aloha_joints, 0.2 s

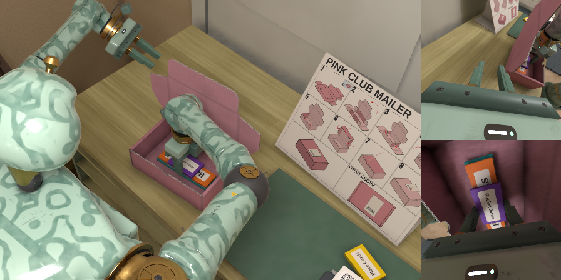R joints 79 -1 -94 68 105 -97 11, 471 52 36, 0 0 -100, 100 -1 0, 54. L joints 59 35 -23 54 131 -105 -41, 611 282 181, 23 -83 -51, -96 -27 0, 30. Torso joints 384. Base. Camera -123 -482 1118, 50 38 -78, 61 -79 0
[1.025, 0.612, -0.403, 0.936, 2.286, -1.832, -0.717, 0.28, 1.376, -0.017, -1.634, 1.191, 1.841, -1.690, 0.187, 0.49, 0.384, 0.000, 0.000, 0.000]

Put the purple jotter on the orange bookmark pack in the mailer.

[1.025, 0.612, -0.403, 0.936, 2.286, -1.832, -0.717, 0.28, 1.376, -0.015, -1.635, 1.193, 1.840, -1.690, 0.187, 0.65, 0.384, 0.000, 0.000, 0.000]
